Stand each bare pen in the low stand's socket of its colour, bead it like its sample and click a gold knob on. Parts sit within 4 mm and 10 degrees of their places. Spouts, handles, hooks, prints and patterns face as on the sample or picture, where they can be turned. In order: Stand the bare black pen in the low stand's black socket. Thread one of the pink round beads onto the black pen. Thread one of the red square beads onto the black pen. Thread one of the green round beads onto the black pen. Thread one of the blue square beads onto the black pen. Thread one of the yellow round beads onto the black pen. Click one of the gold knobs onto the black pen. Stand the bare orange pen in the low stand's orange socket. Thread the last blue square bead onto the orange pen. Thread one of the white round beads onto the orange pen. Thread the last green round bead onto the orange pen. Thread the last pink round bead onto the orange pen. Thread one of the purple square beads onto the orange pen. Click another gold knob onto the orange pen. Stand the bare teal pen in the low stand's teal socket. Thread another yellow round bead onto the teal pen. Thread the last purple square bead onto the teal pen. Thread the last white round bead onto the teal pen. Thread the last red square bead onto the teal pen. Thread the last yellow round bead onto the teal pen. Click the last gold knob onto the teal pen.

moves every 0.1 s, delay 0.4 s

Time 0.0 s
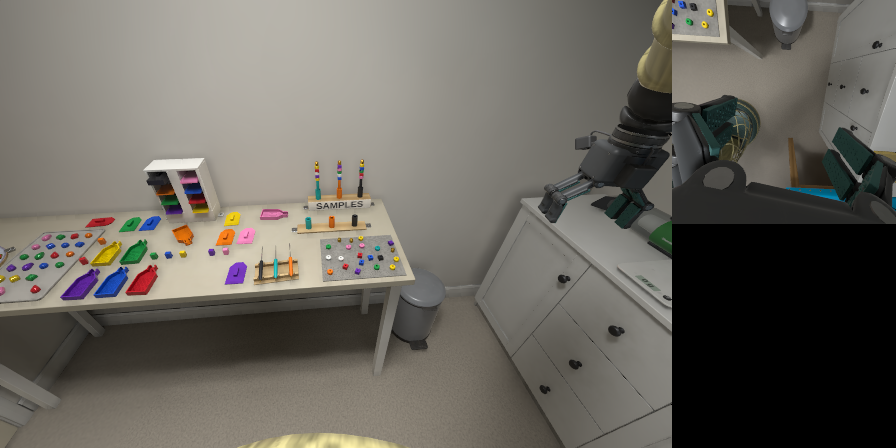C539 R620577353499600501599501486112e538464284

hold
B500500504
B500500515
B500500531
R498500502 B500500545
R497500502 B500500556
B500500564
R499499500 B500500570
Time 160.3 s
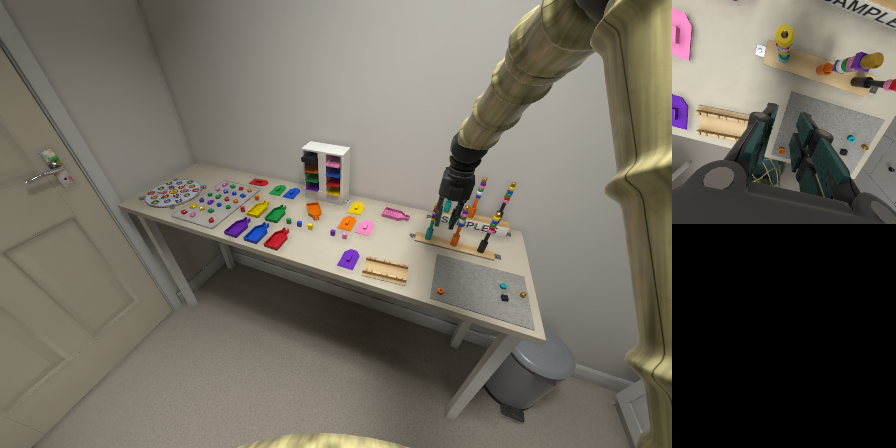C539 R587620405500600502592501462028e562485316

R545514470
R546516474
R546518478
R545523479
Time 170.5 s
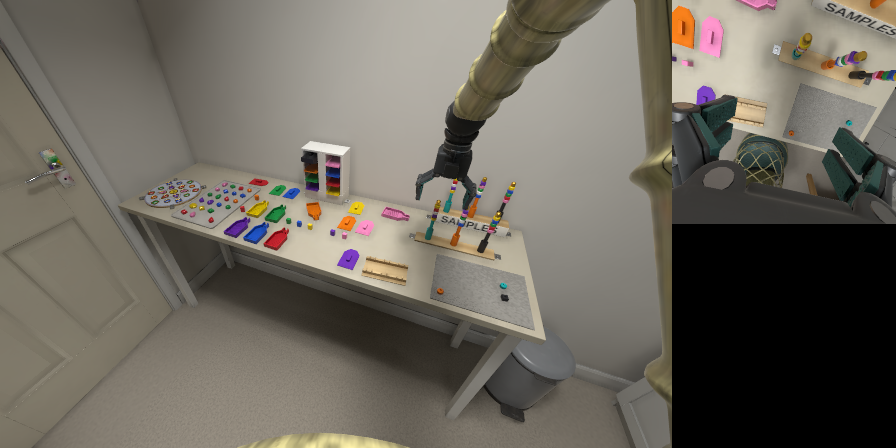C539 R575601407500600501593501462112e552478308

hold
hold
hold
hold
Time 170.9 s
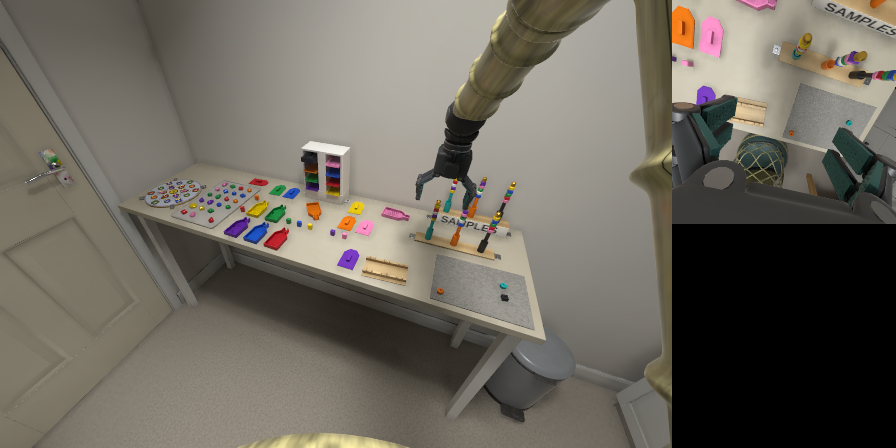C539 R575601407500600501593501462112e552478308

done
